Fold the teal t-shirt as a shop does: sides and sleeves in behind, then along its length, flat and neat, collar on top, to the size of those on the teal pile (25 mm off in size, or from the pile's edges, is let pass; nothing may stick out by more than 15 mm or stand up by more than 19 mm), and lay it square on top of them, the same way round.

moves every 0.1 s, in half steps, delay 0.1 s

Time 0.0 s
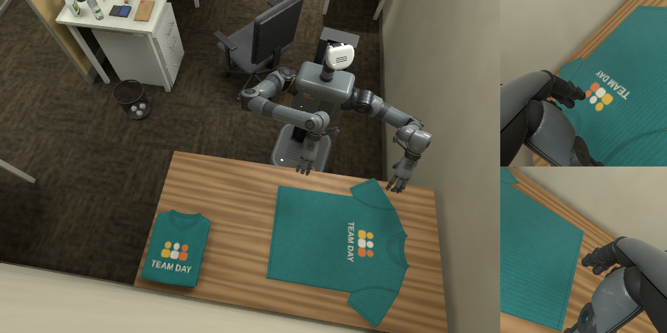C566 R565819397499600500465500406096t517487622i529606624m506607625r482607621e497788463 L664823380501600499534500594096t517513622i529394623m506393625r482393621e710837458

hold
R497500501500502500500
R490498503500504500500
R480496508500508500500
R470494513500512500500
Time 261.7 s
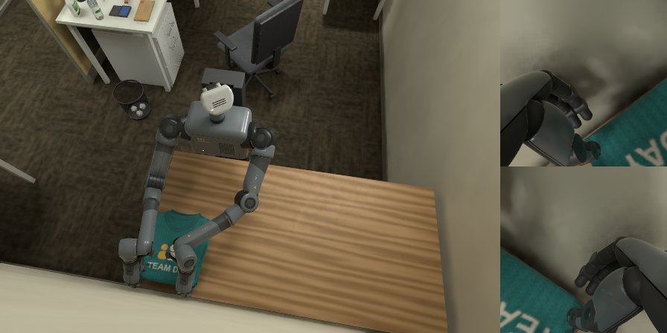C566 R373862273501600506483506402028t517524624i525569624m506569625r485569621e381840379 L426861264501600505517494598028t517475624i526431624m506431624r485431621e493823350

R502480505498500499500 L501478504497500501500
R501484503 L501486504
R501490503 L501492503
L499496502
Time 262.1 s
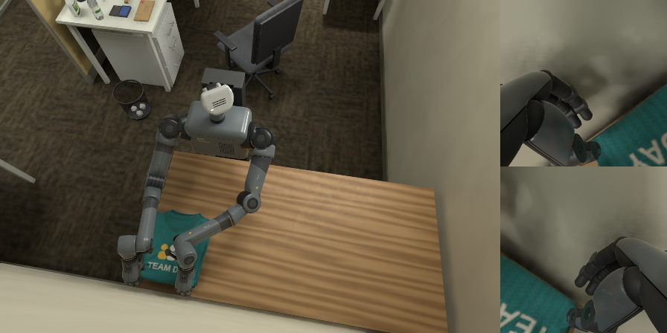C566 R373857275501600504483504402028t517524624i525569624m506569625r485569621e380840379 L426857265501600503517497598028t517475624i526431624m506431624r485431621e495823349

hold
hold
hold
R498498506499500502500t500495500i501505500m500506500r499506500 L503496503t500506500i501494500m500494500r499494500
R497494509t500489500i501511500m500511500r499511500 L508492507t500512500i501489500m500488500r499489500
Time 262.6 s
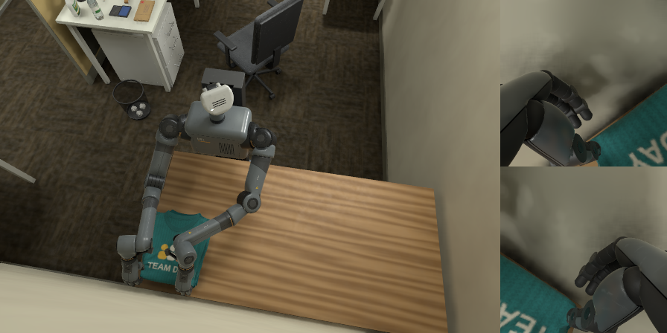C566 R373856275501600504483504402028t517524624i525569624m506569625r485569621e380840379 L426856265501600504517496598028t517475624i526431624m506431624r485431621e495823349

R493488519497500501500t500485500i501515500m500515500r499512500 L514488515498500499500t500516500i501484500m500484500r499488500
R491482526t500488500i501512500m500512500r499512500 L518484521497500501500r499488500
R485476537497500501500 L525478530497500501500e543516498
R483474543496500501500 L530472536497500501500
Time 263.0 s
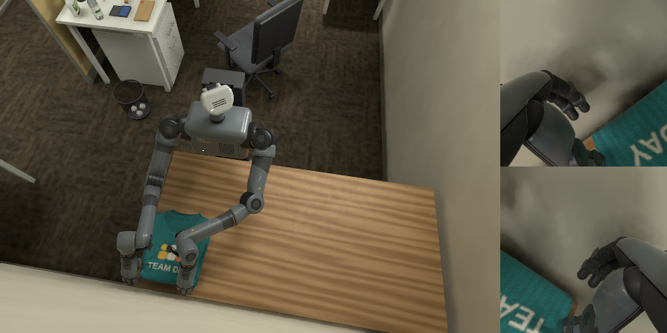C566 R372854278500600503483503401057t517511624i527583625m506583625r484582621e379842382 L429854268501600502517498599058t517490624i527416624m506415624r484418621e500826349

R483474547 L532476541497500501500
R485478550498500499500 L534480542498500499500
R482484551 L534484542
R482488551499500502500 L534486542500500500500
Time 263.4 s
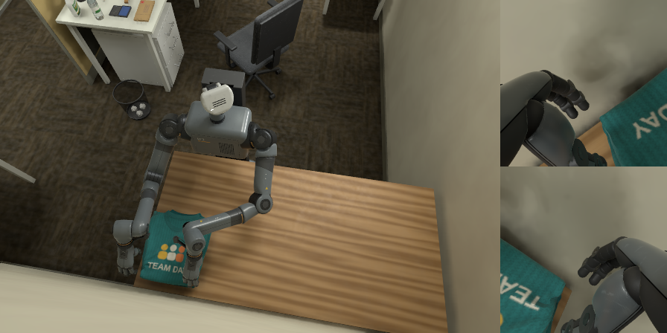C566 R368849288500600500483500401062t517508624i527586625m506586625r484586621e375847388 L436849277500600500517500599062t517492624i527414624m506414624r484414621e510831350

R484488552499498502500 L533488544
R484488552498498499500 L533490544500502500500
R483490553498498499500 L533490544
R483492553500498500500 L533490544498502499500
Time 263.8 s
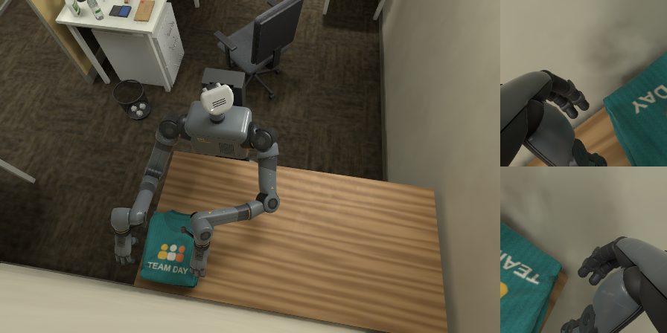C566 R364846299499600498484498401062t517508624i527586625m506586625r484586621e373851395 L443846286500600499518501598062t517492624i527414624m506414624r484414621e518836353

R483492553500496500500 L533490546498504499500
R483490553500496500500 L535492546500504500500e539512516
R483492553500496500500 L535492544500504500500
R483492553500496500500 L535492546500504500500
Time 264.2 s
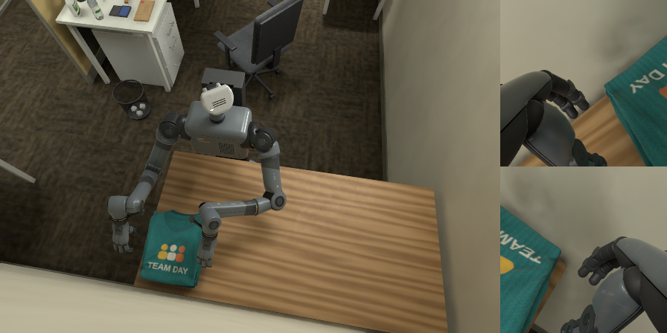C566 R361844311499600497486497401062t517508624i527586625m506586625r484586621e371855403 L450844296500600497520503598062t517492624i527414624m506414624r484414621e527840357

R485494554500494500500 L532494547500504500500
R484494556500494500500 L532494547500504500500
R484496558500494500500 L535494546500506500500
R484496556500494500500 L536496547501506498500
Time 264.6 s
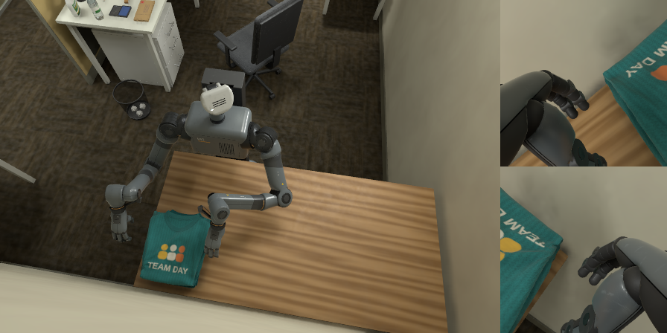C566 R357843323499600496490496401062t517508624i527586625m506586625r484586621e370858411 L457843306499600496523504597062t517492624i527414624m506414624r484414621e535843362

R484496556500494500500 L534496548503506499500
R485496554501494498500 L530498547502506501500
R488498547e486502540 L526500539500506500500
R491500537500496500500e476496544 L523498531500504500500
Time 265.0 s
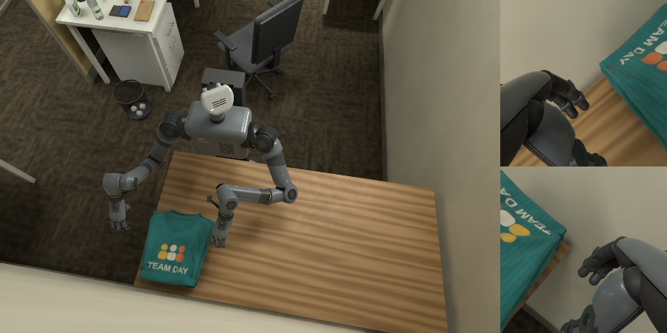C566 R354842336499600496495496400062t517508624i527586625m506586625r484586621e369860419 L464842317499600497528504596062t517492624i527414624m506414624r484414621e542846369

R493500527e476494538 L515498522
R494500517e482494526 L508500513500502500500
Re492494512
L502500501
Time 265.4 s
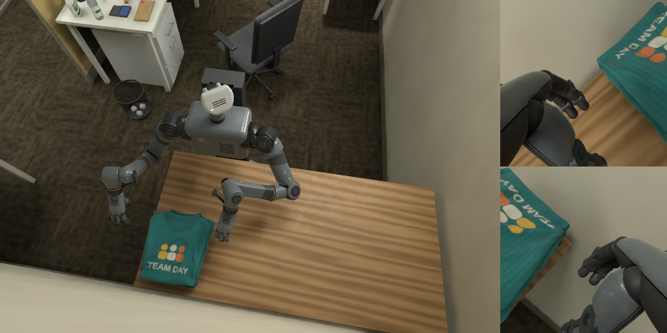C566 R352842342499600496497496400062t517508624i527586625m506586625r484586621e365860427 L468842322499600496530504595062t517492624i527414624m506414624r484414621e546847372

hold
hold
R500500500500498500500 B499500500
B492500500
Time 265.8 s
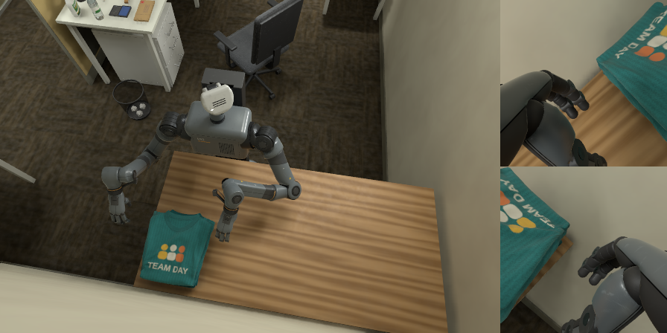C566 R352842342499600496497496400062t517508624i527586625m506586625r484586621e365859427 L468842322499600496530504595062t517492624i527414624m506414624r484414621e546847373

R499498502500500500500 B479500500
L501498504500500500500 B465500500
R503494510 B453500500
L501494509 B445500500
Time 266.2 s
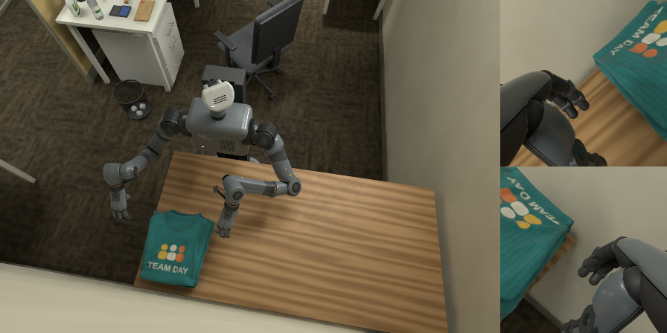C566 R353842349500600497497497400062t517508624i527586625m506586625r484586621e366859435 L469843329499600497530503595062t517492624i527414624m506414624r484414621e547847381

B440500500
B441500500
B447500500
B456500500
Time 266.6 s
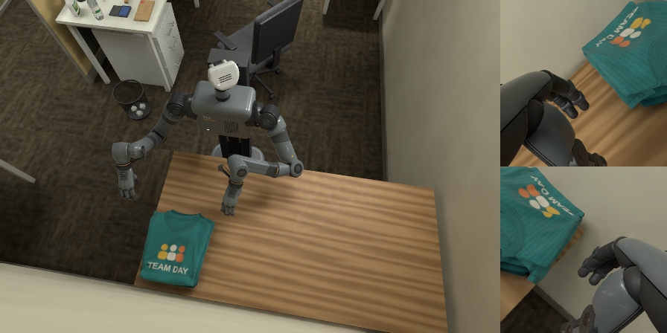C566 R358842375499600496497496400062t517508624i527586625m506586625r484586621e370859460 L473842355499600496530504595062t517492624i527414624m506414624r484414621e551847405

B468500500
B483500500
hold
R498504493
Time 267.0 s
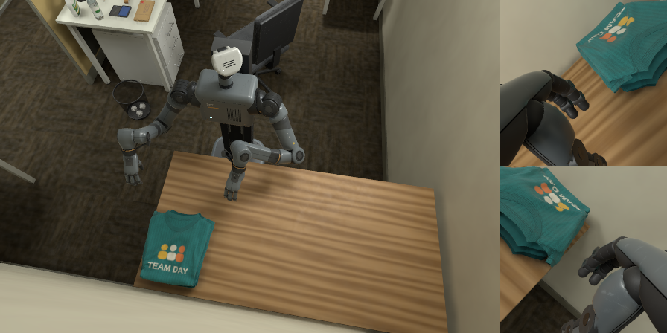C566 R360841390499600496497496400062t517508624i527586625m506586625r484586621e372859474 L476841370499600496530504595062t517492624i527414624m506414624r484414621e553847419

hold
hold
hold
hold
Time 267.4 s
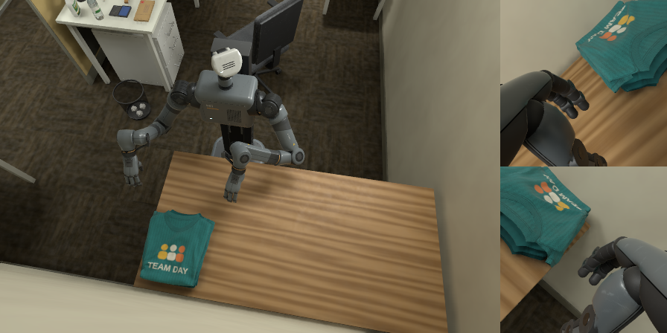C566 R360842388500600496497496400062t517508624i527586625m506586625r484586621e372859474 L476842369499600497530504595062t517492624i527414624m506414624r484414621e553847419

hold
B501500500
B509500500
B523500500
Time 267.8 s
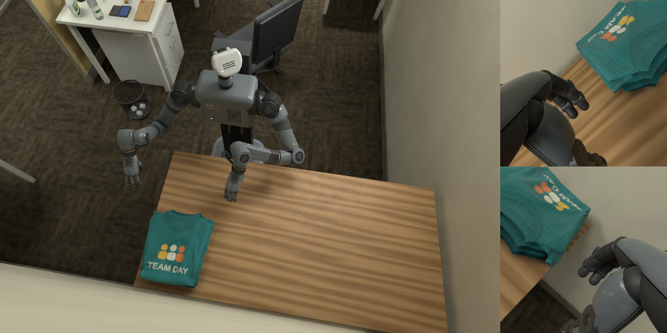C566 R360842388499600496497496400062t517508624i527586625m506586625r484586621e372859474 L476842369499600496530504595062t517492624i527414624m506414624r484414621e553847419

B539500500
B549500500
B553500500
B551500500
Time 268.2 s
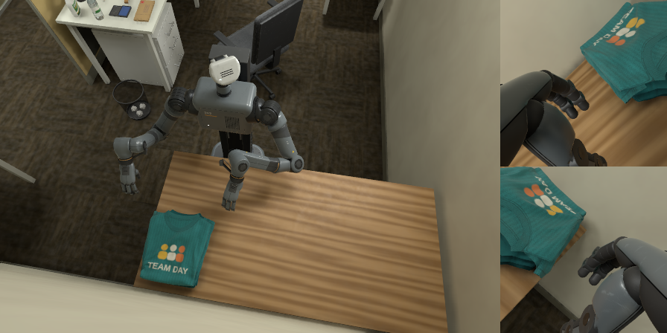C566 R357842374499600496497496400062t517508624i527586625m506586625r484586621e370859459 L473842354499600496530504595062t517492624i527414624m506414624r484414621e551847405

B543500500
B529500500
B513500500
hold
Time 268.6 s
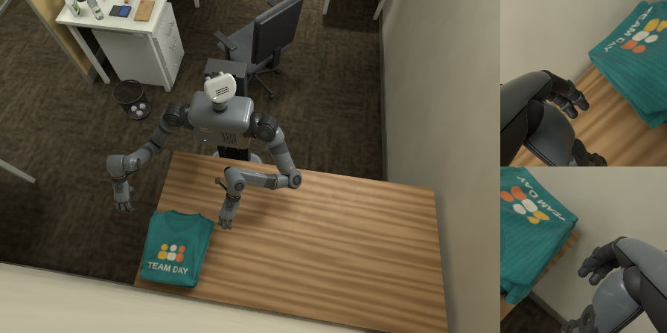C566 R354842355500600497497497400062t517508624i527586625m506586625r484586621e367859441 L470842335499600497530503595062t517492624i527414624m506414624r484414621e548847386

hold
hold
hold
hold
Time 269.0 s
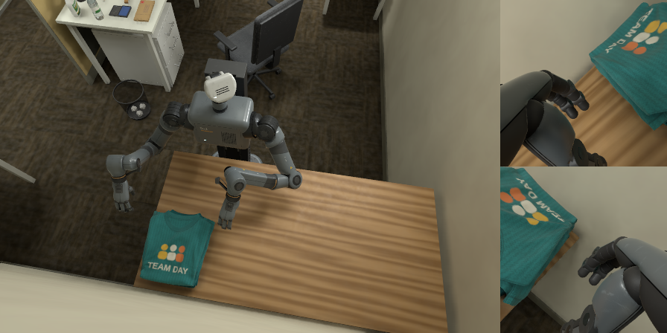C566 R354842356499600496497496400062t517508624i527586625m506586625r484586621e367859441 L470841336499600496530504595062t517492624i527414624m506414624r484414621e548847386

hold
hold
hold
hold
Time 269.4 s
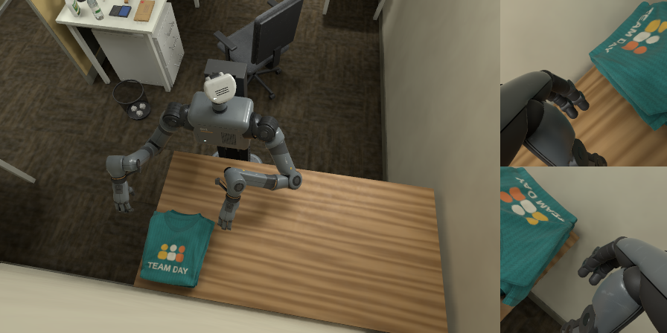C566 R354842355499600496497496400062t517508624i527586625m506586625r484586621e367859441 L470842336499600496530504595062t517492624i527414624m506414624r484414621e548847386

R503502499t500501500i500497500m500498500r500498500 L496502499t500496500i500503500m500502500r500502500
R504502499496502501500t500504500i499494500m500495500r500495500 L493502502497498501500t500494500i499506500m500505500r500505500
R508504501494502500500m500495500 L488504504493498502500t500494500
R515506501491502501500t500503500i500496500m500495500r500495500 L481506506490498503500t500496500i500505500m500505500r500505500
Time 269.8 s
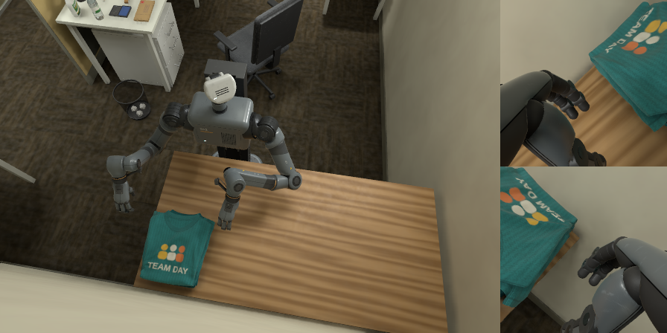C566 R355842355499600495497495400058t517509624i527583625m506584625r484584621e367860441 L469842335499600496530504595057t517489624i527417624m506416624r484416621e547847386

R520510498487504500500t500503500 L474510508488496504500t500497500i500502500m500501500r500504500
R522516497485506501500t500503500m500498500 L469514508485494505500t500488499i499507500m500503500
R524520498483506500500t500499500r500499500 L467518510483494505500t500499500i500501500m500501500
R526520499483506500500t500504499i500496500m500497499 L467520510483496505500t500491499i500506500m500505500
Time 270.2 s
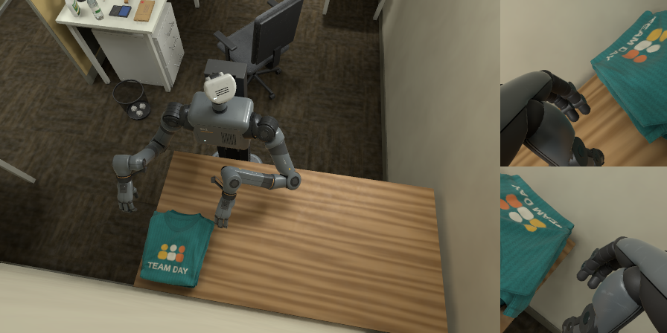C566 R359844354499599486494486401050t517513624i526579625m506579625r485579621e372863446 L464844336496599487527514595045t517483624i526422624m506420624r485421621e546849386

R526522499483506500500t500501500i500499500m500499500 L468522508483496505500t500505500i500498500m500501500
R526524499482506502500t500504500i500498500m500499500 L469524508483494505500
R526528499484504503500t500501500i500502500m500501500 L469526508483494505500
R526528499485504501500i500501500 L469524508483496505500
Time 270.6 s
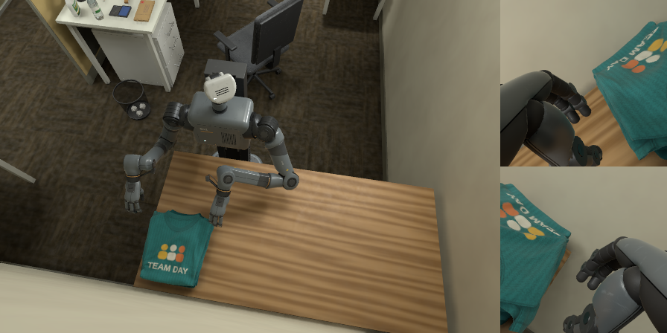C566 R364849353497596473490473404046t517515624i526577625m506578625r485579621e382867455 L457849338494596474522527594043t517482623i526423624m506422624r485421621e544851388

R524532498483504500500t500499500 L471528509484496503500i500499500
R524534498482504502500 L471532509484496503500
R523536500484504503500e545498554 L472534507484496503500
R523538500484504503500e526490558 L474534508486496504500
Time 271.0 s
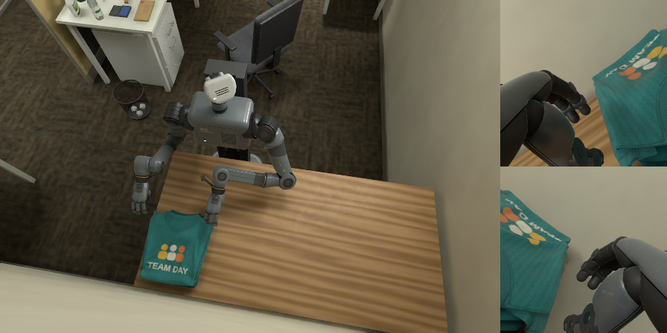C566 R369855353495592462487461409046t517515624i526578625m506578624r485579621e393869465 L450855339493592462518539590046t517484623i526422624m506422624r485421621e542854390

R522536499487504502500e511486553 L478530507488498504500
R517530500489504502500e504486542 L483524507489498502500
R511520500493502502500 L489516502491498501500
R506512500496500501500 L493510502
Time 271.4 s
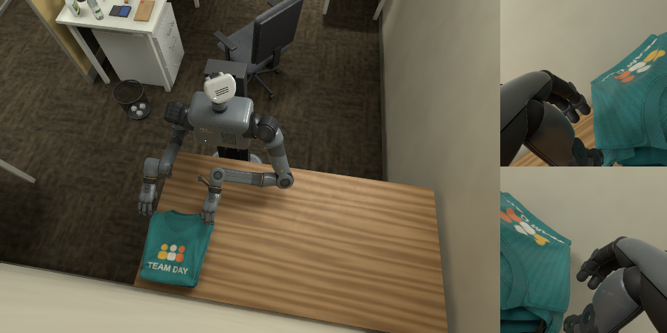C566 R374862352492588453486452414047t517515624i526578625m506578624r485579621e396866476 L446861340492588453515548586046t517485623i526422624m506422624r485421621e540856391

R503506499 L497506501
hold
hold
hold
